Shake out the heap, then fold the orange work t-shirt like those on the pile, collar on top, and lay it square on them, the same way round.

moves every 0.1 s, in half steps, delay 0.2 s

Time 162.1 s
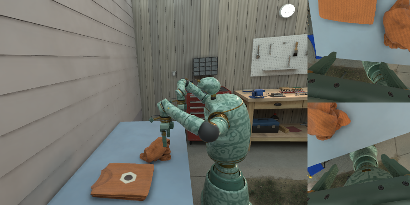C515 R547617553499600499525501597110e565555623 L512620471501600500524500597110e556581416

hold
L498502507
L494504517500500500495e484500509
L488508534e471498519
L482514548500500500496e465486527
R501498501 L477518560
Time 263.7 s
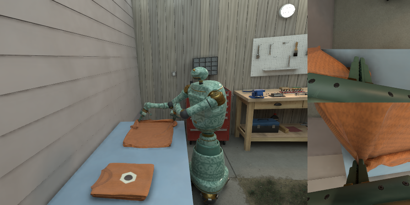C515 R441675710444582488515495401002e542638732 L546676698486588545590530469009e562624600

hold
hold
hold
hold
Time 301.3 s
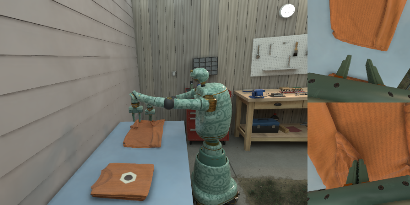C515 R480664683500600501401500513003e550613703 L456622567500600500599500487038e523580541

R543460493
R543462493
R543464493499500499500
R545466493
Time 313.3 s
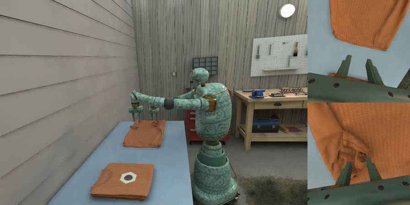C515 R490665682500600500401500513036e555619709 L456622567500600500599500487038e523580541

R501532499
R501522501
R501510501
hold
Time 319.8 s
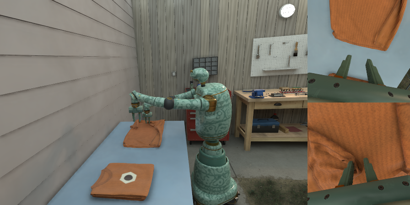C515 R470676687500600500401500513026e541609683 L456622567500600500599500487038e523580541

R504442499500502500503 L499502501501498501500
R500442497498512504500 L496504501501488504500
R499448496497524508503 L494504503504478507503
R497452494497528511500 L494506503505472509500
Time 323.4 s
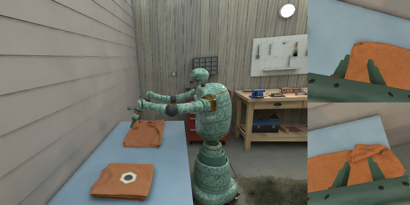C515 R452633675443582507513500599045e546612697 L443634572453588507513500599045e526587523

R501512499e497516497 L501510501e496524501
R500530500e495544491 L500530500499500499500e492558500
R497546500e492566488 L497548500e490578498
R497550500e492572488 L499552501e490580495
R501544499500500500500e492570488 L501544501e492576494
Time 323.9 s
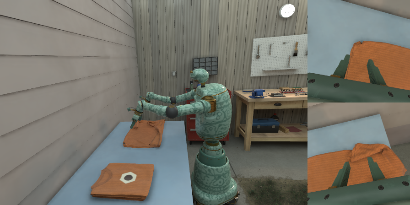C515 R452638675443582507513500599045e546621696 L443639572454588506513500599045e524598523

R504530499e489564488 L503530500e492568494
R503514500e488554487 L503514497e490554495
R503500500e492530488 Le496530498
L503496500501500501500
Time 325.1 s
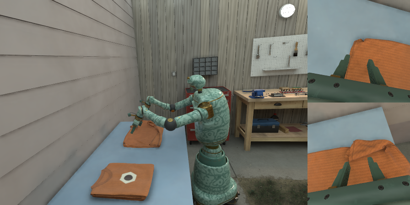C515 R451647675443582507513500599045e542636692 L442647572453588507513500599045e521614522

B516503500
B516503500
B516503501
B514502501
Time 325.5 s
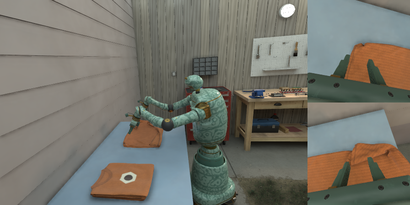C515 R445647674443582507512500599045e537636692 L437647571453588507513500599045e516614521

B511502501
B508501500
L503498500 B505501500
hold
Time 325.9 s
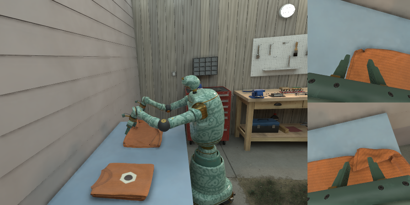C515 R439647674443582507512500599045e530636691 L430648571453588506513500599045e510614520

hold
hold
hold
hold
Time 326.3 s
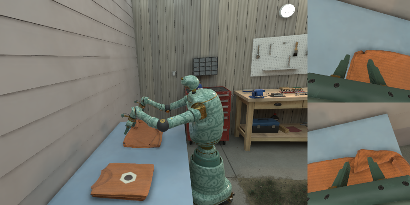C515 R438647674443582507512500599045e529636691 L429647571453588507513500599045e509614520

hold
hold
R494504503 L497504503
R486512505 L493512507
R479520509 L487522510
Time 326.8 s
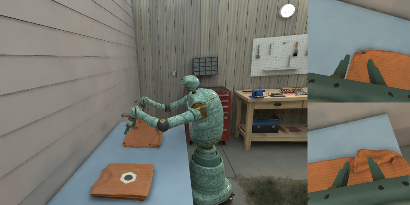C515 R437647674443582507512500599045e529636691 L429648571453588506513500599045e509614520

R473528512 L483528511
R467536512 L481536512
R467540512 L481544512
R470544509 L483546511
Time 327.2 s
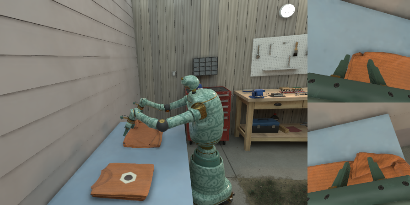C515 R431654676444582507512500599045e527634690 L425654573453588506513500599045e508617525

R473546509500502503500 L483548508
R477548508 L486550505
R481550507 L489548505
R486546505 L491546503
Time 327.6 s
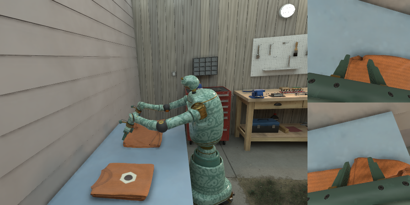C515 R425663678443582507513500599045e526633687 L421664575453588506513500599045e507620530

R490540504 L493540501
R494530500 L496532498
R497520500 L499522499
R500510500 L500510500
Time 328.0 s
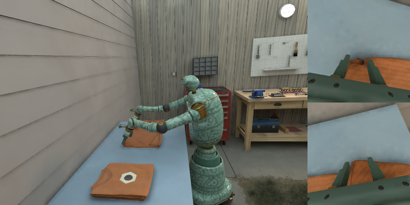C515 R422674679443582507513500599045e525632683 L419675575453588506513500599045e507625534

R500502500
L503498500499500499500
hold
hold
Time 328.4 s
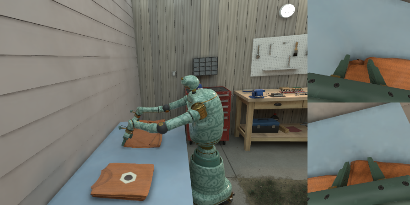C515 R422676679443582507513500599045e525632683 L419676575453588506513500599045e507625535

hold
R503502500 L500500500
R501504501 L500504500
R500504500 L503506500
R500504500 L503506500
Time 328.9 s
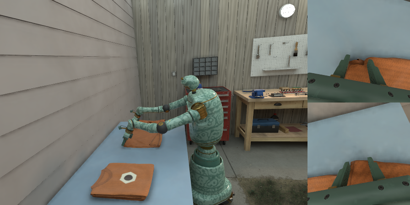C515 R422676679443582507513500599045e525633683 L419676575454588506513500599045e507625535

R500504500 L501504499
R500504500500500500495 L500504500500500500495
R501504499 L500506500
R501504499 L503506500
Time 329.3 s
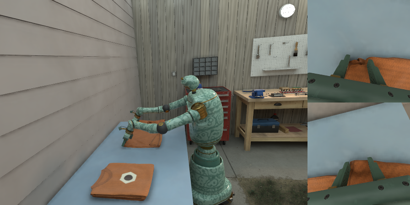C515 R422678679443582507513500599045e525632682 L419678575454588506513500599043e507626535

R500504500 L503506500
R500506500500500500494 L501506499500500500495
R500506500
R500506500
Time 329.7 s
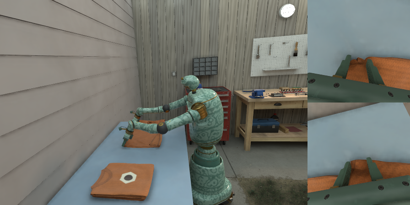C515 R422679679443582507513500599034e525632682 L419678576453588507513499599035e508626535

hold
R501506501501500499495 L500506497497500500494
hold
R501508501500500500494 L500506497499500499495
hold
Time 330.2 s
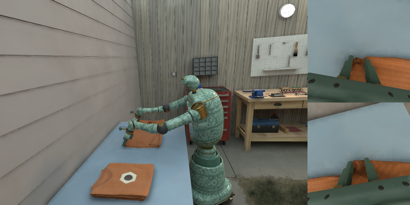C515 R422679679443582507513500599029e525632682 L419678576453588506513500599029e508626535

R501506501501500499495 L500506497499500499494
hold
R500508500500500497494 L500506497497500500494
hold
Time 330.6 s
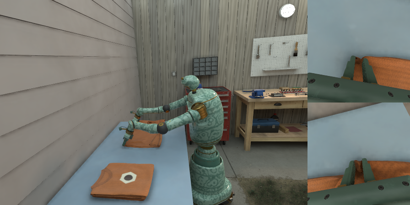C515 R422678679442581507513500599019e525633682 L420678576453588507513499599019e508626535

R501506501500500500493 L499506496500500500493
R501506501500500500493 L499506496500500500493
hold
hold
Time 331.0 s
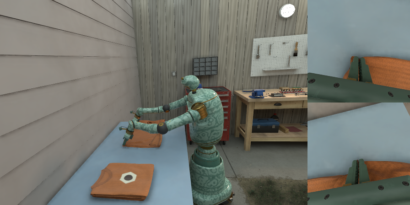C515 R422678679442581507513500599005e525633682 L420678576453588507513500599004e508627535

hold
hold
hold
R501508501
hold
hold
hold
L499508499
hold
L500506497
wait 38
R501498501
R503486503 L499502496499498499500
R506470503500500497500 L500498494
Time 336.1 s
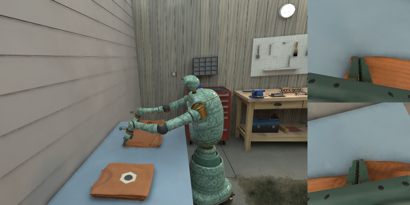C515 R422678679442581507513500599005e525633682 L420678576453588507513500599004e508627535

R510458505 L502494496
R514448506 L504488496499500499500
R520444506 L506484497499500499495
R521444508500500497500 L507482499
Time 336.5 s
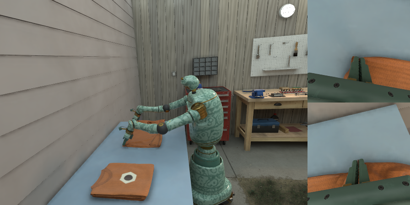C515 R423671680443582507513500599004e526633684 L420678575454588506512500599003e508626534

R522446506 L509482497
R528446506500500497500 L513482496
R534444509500502494500 L516480496
R538444508499500493500 L518478496
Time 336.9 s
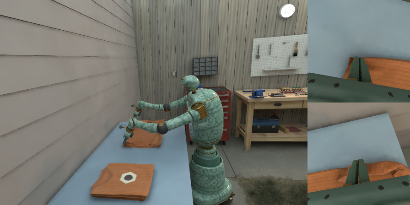C515 R428659681444583507513500599004e527633689 L421674575454589505512500599003e508625533

R542444507500500494500 L521478494
R548450507500500494500 L523482495
R549454506499500493500e507498519 L524484494
R548464504499500493500 L526486495
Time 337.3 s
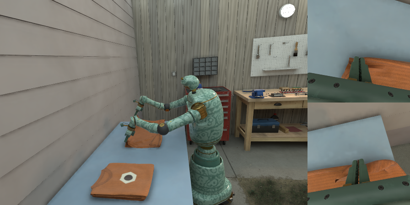C515 R436646683447585507513499599004e528633692 L425669574454589505512500599003e509624528

R549476503500500494500 L524490496
R550492500499500496500 L521496496
R551506499 L520500495
R552518497 L518502496
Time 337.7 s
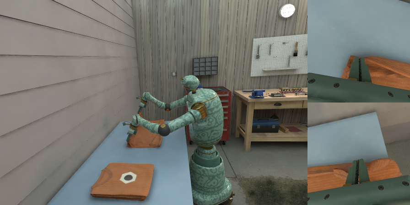C515 R447639684450586507513499599004e530634696 L430667573454589505512500599003e510624522

R555526494 L518502496
R558532495 L520504498
R558538495497500497500 L518506496
R557540493 L518506496
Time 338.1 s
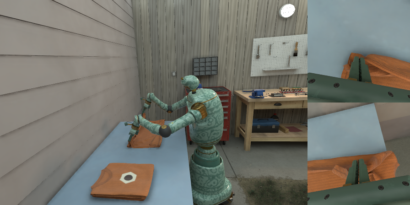C515 R458643684450586507513499599004e536641700 L434667572454589505512500599003e512625519

R555540492e541538514 L518508496
R555540492e542536512 L516508496
R554538493e543532514 L516506496
R551536493 L516508499
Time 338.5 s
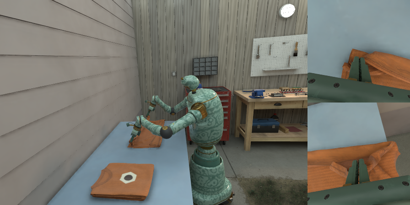C515 R470652683451587507513500599004e545650704 L438669571454589505512500599003e514626516

R550538494 L514510498
R548538493 L513510496
R548536493 L513510496
R544534494e544526503 L513510499
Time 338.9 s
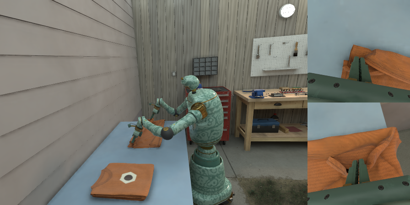C515 R481660681451587507513499599004e555656707 L441671570454589505512500599003e515627514

R538530494 L510510499
R528524495 L507508499
R518516496 L504504499
R510508499
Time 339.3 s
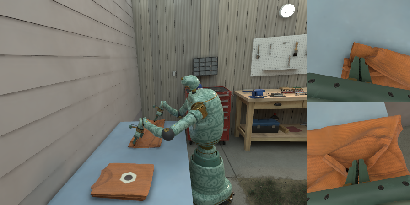C515 R490667680451587507513499599004e564662709 L444674570454589505512500599003e516629512

hold
hold
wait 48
R496490501
R487478501
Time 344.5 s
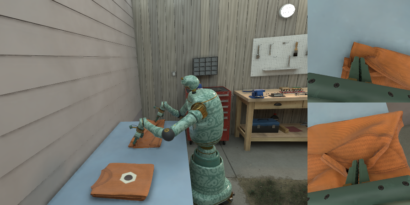C515 R492668680451587507513499599004e567663709 L444674570454589506512500599003e517629512

R480468502
R473460503 L503496500
R466454505e456456517
R459452506e453450520 L500496500
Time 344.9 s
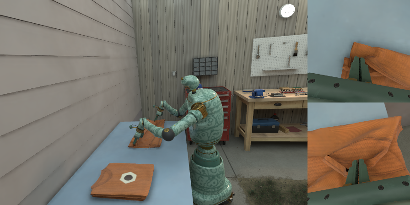C515 R489664680451587507513499599004e563660709 L444674570454589505512500599003e517629512

R456452509e453458506 L500496500
R455458507 L501496501
R455464504 L503496500500500503500
R453470503
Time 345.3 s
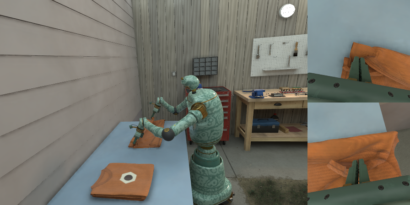C515 R479653682451587507513500599004e550649711 L444673570454589506512500599003e516628512

R452476504500500503500 L501498499
R450484506
R445490506e471494467
R438496507
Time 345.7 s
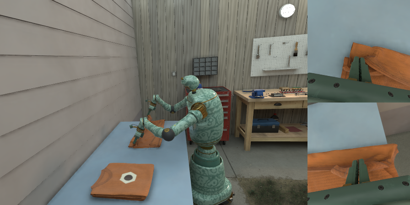C515 R468648683451587506513500599004e543645707 L444673570453588505512500599003e517629512

R432500507
R428502508
R430504508
R439506508501500504500
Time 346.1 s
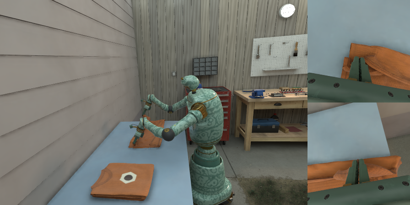C515 R456647684452587506513500599004e537642701 L444673570453588505512500599003e517629512

R456506506
R479508504
R507510499 L503498500
R533514497 L506500500
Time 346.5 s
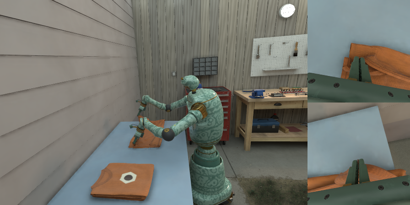C515 R443649685451587506513500599004e531636696 L444673570453588505512500599003e517629512

R555514494 L509502497
R568518493 L509502497
R571520493499500499500 L510502499
R568522493 L510502499
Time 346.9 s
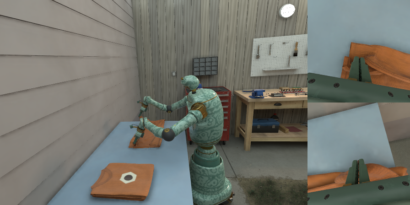C515 R451652684450586506513500599004e538644700 L445673570453588505512500599003e517629511

R562524493 L509502497
R557526493 L509502497
R553530494 L509504497
R553534494 L509504497
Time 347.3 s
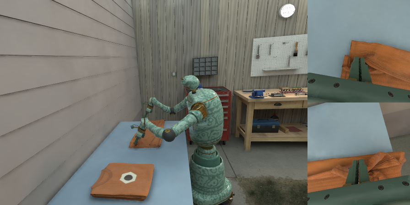C515 R464657683450586506513500599004e547652704 L447674570453588506512500599003e518629510

R551534493 L510502499
R548534493499498499500e542528507 L510502499
R543534496 L507504499
R535530497 L507504499
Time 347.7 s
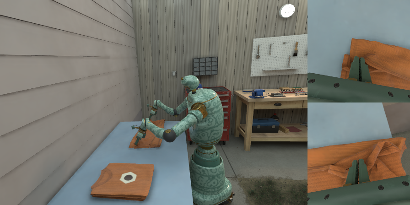C515 R474663682450586507513500599004e554656707 L448675569453588506512500599003e519630509

R527524497
R520516498 L504500499
hold
R503502500
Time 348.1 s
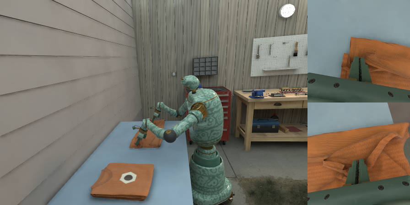C515 R482670681450587506512500599004e562661708 L450676569453588506512500599003e519630508

hold
hold
hold
hold
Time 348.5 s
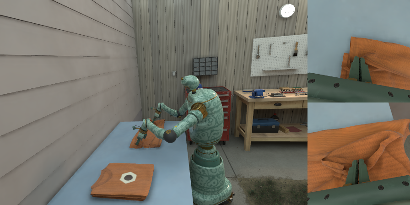C515 R483671681450587506512500599004e563661709 L450676569453588506512500599003e520630508

R513498499 L500498500500502500500
R524498496
R530498497 L499498499
R528498498500502500500
R528500498
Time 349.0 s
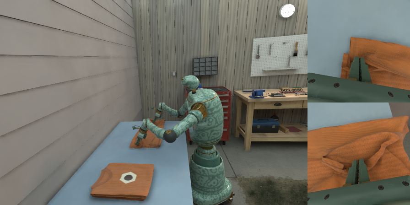C515 R487671681450587506512500599004e566662710 L450676569453588506513500599003e520630508

R526500498 L500498500
R517498498
hold
hold
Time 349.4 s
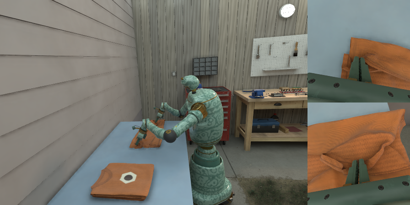C515 R492671680450586507513500599004e569662711 L449676569453588506513500599003e520630508

hold
hold
R500500500500500500524 L500498500500500500526
hold
hold
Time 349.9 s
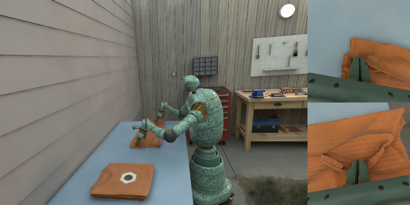C515 R492671680450587507513500599007e569662712 L449676569453588506513500599003e520630508

L501500501500500500497
L501500501500500500490
hold
L501498499500500500510
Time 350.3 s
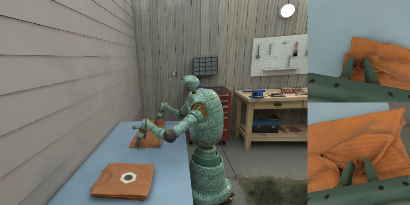C515 R492671680450587507513500599028e569662711 L449676569453588506513500599018e519630508

hold
hold
hold
hold
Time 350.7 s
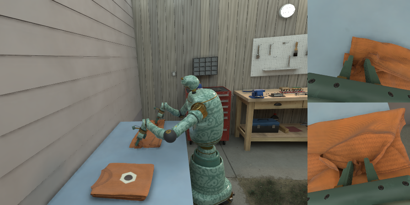C515 R492671680450587507513500599028e569662711 L449676569453588506513500599029e519630508

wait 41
R508484500 L507484499
R516470499 L513470499
R521456496 L520454498
R523448498501498499505 L521446496500502500505
R516454502504488493500 L518450499496512496500
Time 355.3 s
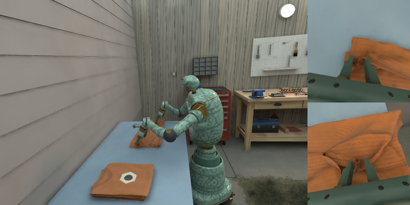C515 R494667680450586507513500599028e568661713 L451671569453588506513500599029e520629507

R505464506507478490506e473440542 L514460503490522493506
R500470508509474489500e478436543 L511466506489526491500
R501472510510474488506e481442535 L510470505489526491506
R498476510509474489500e482456522 L510474505489526491500
